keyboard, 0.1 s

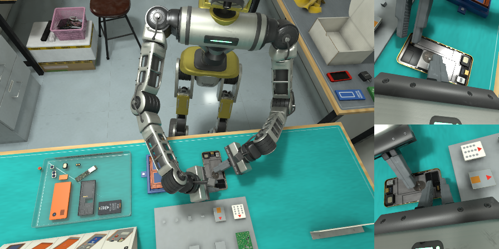R 146 806 187, 71 69 10, 14 0 -99, 17. L 164 823 256, -68 69 -23, -32 0 95, 0. Base. Camera 840, 5 88 48, 100 -6 0

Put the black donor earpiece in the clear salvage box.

R> f4 w1
